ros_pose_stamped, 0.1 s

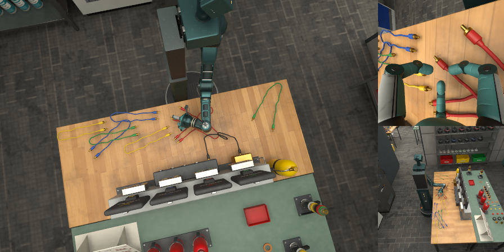R -175 -305 45, -51 32 -80, 67 -43 -60, 34, tips 0 -26 137, 22 13 137, -22 13 136. Base. Camera -153 -564 1482, 3 14 -99, 98 -21 0
pose: {position: {x: -0.1753, y: -0.3047, z: 0.0453}, orientation: {x: -0.830, y: -0.458, z: 0.154, w: 0.278}}
gripper: {position: 0.0343}
thumb: {thumb_x: 0.0000, thumb_y: -0.0258, thumb_z: 0.1369}
index: {index_x: 0.0218, index_y: 0.0126, index_z: 0.1365}
middle: {middle_x: -0.0220, middle_y: 0.0127, middle_z: 0.1364}
base: {forward: 0.0000, left: 0.0000, turn_left: 0.000}

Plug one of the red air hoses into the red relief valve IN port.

pose: {position: {x: -0.1780, y: -0.3032, z: 0.0408}, orientation: {x: -0.830, y: -0.458, z: 0.154, w: 0.278}}
gripper: {position: 0.0347}
thumb: {thumb_x: 0.0000, thumb_y: -0.0260, thumb_z: 0.1370}
index: {index_x: 0.0218, index_y: 0.0132, index_z: 0.1367}
middle: {middle_x: -0.0224, middle_y: 0.0125, middle_z: 0.1366}
base: {forward: 0.0001, left: 0.0000, turn_left: 0.000}
